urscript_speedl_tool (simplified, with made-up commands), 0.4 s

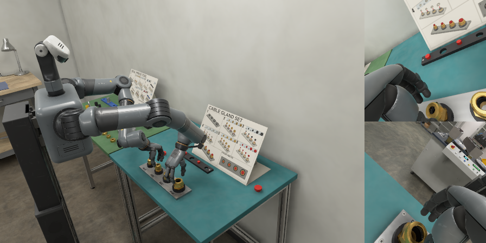R -102 873 1144, 0 100 0, -72 0 -69, 52, tips 17 13 124, 27 81 125, 6 81 125, -13 40 67. L -212 876 1290, -1 100 0, -49 -1 -87, 37, tips 17 -20 123, 26 -73 124, 6 -73 124, -13 -40 66. Base. Camera 959, -4 45 89, 100 9 0

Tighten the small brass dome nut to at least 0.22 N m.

right: speedl(in_tool([0.002, 0.000, 0.044, 0.00, 0.00, 0.00]), a=5)
right: rq_move(118)
right: set_thumb([0.000, 0.000, 0.000])
right: set_index([0.000, 0.000, 0.000])
right: set_middle([0.000, 0.000, 0.000])
right: set_ring([0.000, 0.000, 0.000])
left: speedl(in_tool([0.002, -0.001, 0.042, 0.00, 0.00, 0.00]), a=5)
left: rq_move(157)
left: set_thumb([0.000, 0.000, 0.000])
left: set_index([0.000, 0.000, 0.000])
left: set_middle([0.000, 0.000, 0.000])
left: set_ring([0.000, 0.000, 0.000])
set_base([0.000, 0.000, 0.000])
